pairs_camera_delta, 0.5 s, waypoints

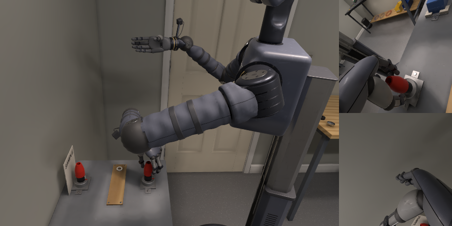R -110 -321 1055, -51 22 -83, -86 -11 50, 96, tips 15 -12 123, 21 106 124, 4 106 125, -13 107 122, -28 104 102. L -85 225 972, -6 88 47, -81 -32 49, 45, tips 15 -17 124, 24 -77 126, 6 -76 125, -10 -40 64, -22 -40 58. Base. Camera 741, 6 -88 -47

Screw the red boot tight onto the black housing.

R: position x=+0 y=+0 z=-1 rotation rx=+0.1 ry=+0.0 rz=+0.0 | L: position x=-1 y=+0 z=-1 rotation rx=+4.0 ry=-56.4 rz=-30.3 grip=+1 thumb thumb_x=+0 thumb_y=+0 thumb_z=+0 index index_x=+0 index_y=+0 index_z=+0 middle middle_x=+0 middle_y=+0 middle_z=+0 ring ring_x=+0 ring_y=+0 ring_z=+2 little little_x=+1 little_y=+1 little_z=+2 | base forward=+0 left=+0 turn_left=+0.0
